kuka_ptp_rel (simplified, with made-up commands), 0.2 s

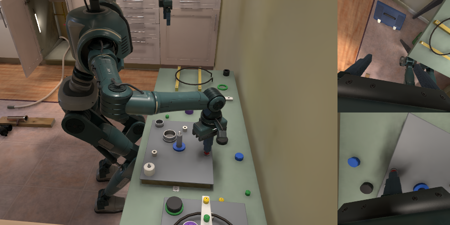R joints 90 84 -100 95 -91 80 -99, 394 -500 68, 0 0 -100, -94 -34 0, 0. L joints -17 113 25 106 113 -90 25, 387 401 248, 0 0 -100, 0 -100 0, 110. Torso joints 275. Base. Camera 144 -1173 741, 13 80 -59, 99 -16 0

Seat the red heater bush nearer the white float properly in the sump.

R: PTP_REL {A1 -0.02, A2 -0.08, A3 0.23, A4 -0.33, A5 0.14, A6 0.26, A7 -0.26}
L: PTP_REL {A1 -0.35, A2 0.29, A3 0.09, A4 -0.09, A5 0.11, A6 0.23, A7 0.04}
